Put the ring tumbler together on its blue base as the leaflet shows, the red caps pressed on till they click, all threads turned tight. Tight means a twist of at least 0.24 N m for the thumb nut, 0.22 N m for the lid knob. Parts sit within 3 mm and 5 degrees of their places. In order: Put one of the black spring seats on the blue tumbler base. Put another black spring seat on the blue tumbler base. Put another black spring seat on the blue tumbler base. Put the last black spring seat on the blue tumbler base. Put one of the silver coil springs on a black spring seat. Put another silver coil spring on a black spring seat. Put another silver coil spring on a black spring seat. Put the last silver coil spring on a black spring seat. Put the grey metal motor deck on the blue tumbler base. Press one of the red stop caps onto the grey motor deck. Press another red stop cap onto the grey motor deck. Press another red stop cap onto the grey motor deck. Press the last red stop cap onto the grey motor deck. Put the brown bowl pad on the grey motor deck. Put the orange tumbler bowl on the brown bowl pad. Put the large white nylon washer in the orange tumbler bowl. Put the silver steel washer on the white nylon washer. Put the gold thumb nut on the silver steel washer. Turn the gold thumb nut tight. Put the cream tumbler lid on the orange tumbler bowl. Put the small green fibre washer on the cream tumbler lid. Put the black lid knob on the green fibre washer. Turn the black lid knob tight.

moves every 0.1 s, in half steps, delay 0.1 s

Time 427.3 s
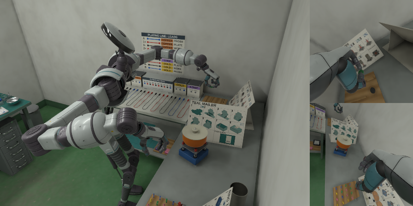C531 R492678450500600499591500541044t521526653i534590655m509591655e364656448 L615711673501600500407501536005t524461634i527427636m509445582e502654756

L455490393t503482491i503516491e534498477
L453494392e536504473
L454494390t503481490i504517490m500499499e541504469
L453492392e546504465
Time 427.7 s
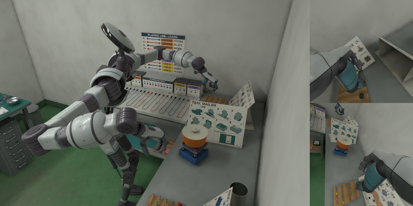C531 R492678449500600499591500541044t521526653i534590655m509591655e364656448 L607709654501600500407501536005t524461634i527427636m509446582e507654753

L453494392t503480490i502518490m500499499e549506460
L455492393e554508454
L455492393t505480490i494518488m500500499e555506447
L453498392e558508442
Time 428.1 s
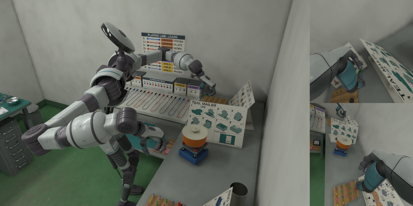C531 R492678449500600499591500541044t521526653i534590655m509591655e364656448 L597707629500600500407500536004t523460634i527427637m509444581e520656742

L453492392t505478488i504520486m500500498e561504435
L453492392e563504431
L455494393e563506424
L453494392e562506419
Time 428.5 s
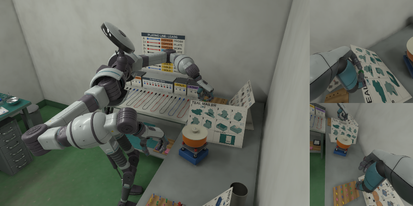C531 R492678449500600499591500541044t521526653i534590655m509591655e364656448 L587706607500600500407500536005t525461635i527427636m509444579e532657729

L455492393e559504412
L453494392t503476486i504519489e558502406
L453494392e555502400
L453494392e553502396
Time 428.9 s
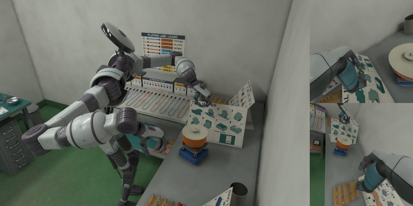C531 R492678450500600499591500541044t521526653i534590655m509591655e364656448 L578705584500600500407500537005t526462636i527428634m509444579e544657710

L455492393e548500393
L453494392e544500388
L453492392e536500385
L455500393e531502385
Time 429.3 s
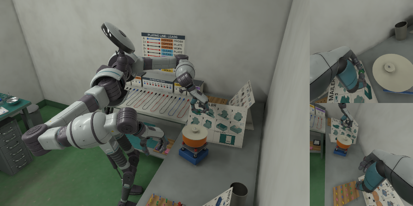C531 R492678449500600499591500541044t521526653i534590655m509591655e364656448 L568703562500600500407500537005t526462636i527428634m509444579e553658688

L458506399t503475484i504517491e523504391
L465530421
L476546444
L487556472
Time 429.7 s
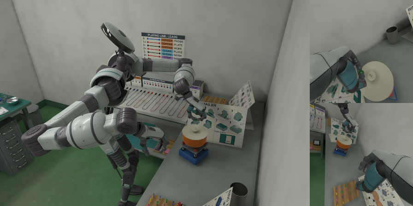C531 R492678449500600499591500541044t521526653i534590655m509591655e364656448 L562706546500600501407500537005t526462636i527428634m509444579e556659672

L495544490
L499526497
hold
L500500500
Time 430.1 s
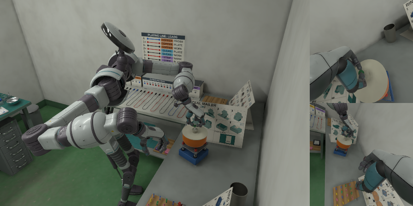C531 R493678450500600499591500541044t521526653i534590655m509591655e364656448 L561714544500600500407500537005t526462636i527428634m509444579e556665668

hold
hold
hold
L503506499
L504512498i503517492e501498498
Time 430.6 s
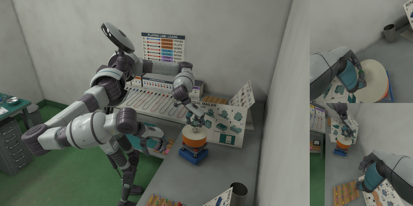C531 R492678449500600499591500541044t521526653i534590655m509591655e364656448 L561714544500600500407500537005t526462636i527428634m509444579e556665668

L503516499
L500514500
L500514500t502477486i498519488
L500512500t503480488i497521485
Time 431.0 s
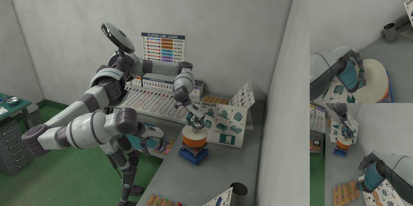C531 R492678449500600499591500541044t521526653i534590655m509591655e364656448 L561717543500600500407500537001t525457632i534426639m509444579e556666668

L500510500t502483492i497524482
L500508500t503490499i500525481
Lt500499508i504521485
Lt500499507i503516489
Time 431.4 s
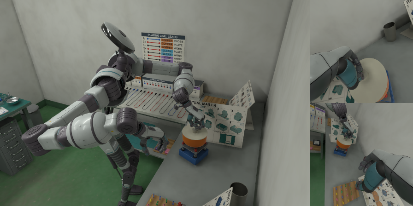C531 R493678449500600499591500541044t521526653i534590655m509591655e364656448 L561719543500600500407500537000t527441620i528434635m509444579e556667668

Lt498515513i500499500m500501514
Lt498512512
Lt498510512i500500499
hold
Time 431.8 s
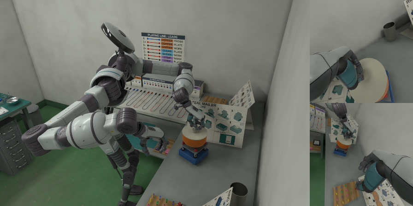C531 R492678449500600499591500541044t521526653i534590655m509591655e364656448 L561719543500600500407500537000t525443624i527431638m509446591e556667668

hold
Lt500503503
Lt501496498i502510494m500500498
Lt502488494i504517489m500501496
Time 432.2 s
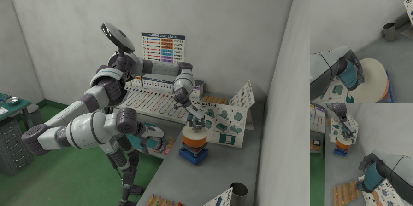C531 R492678449500600499591500541044t521526653i534590655m509591655e364656448 L561719543500600500407500537000t524449631i527432636m509445593e556667668

Lt503484491i505520487
Lt503485492i504517489m500500496
Li504517489m500500496
Lt503484491i504518488m500500496
